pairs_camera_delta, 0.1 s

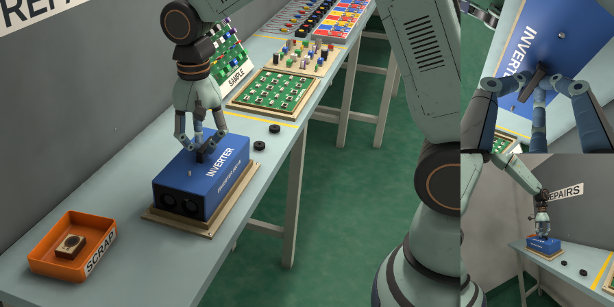R -56 -15 952, 6 85 52, -92 -16 36, 8, tips 0 -16 147, 6 8 143, -6 8 144. Base. Camera 613, 0 -84 -54

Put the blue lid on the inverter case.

position x=+0 y=+0 z=+0 grip=-2 thumb thumb_x=+0 thumb_y=-2 thumb_z=+0 index index_x=+1 index_y=+1 index_z=+0 middle middle_x=-1 middle_y=+1 middle_z=+0 | base forward=+0 left=+0 turn_left=+0.0
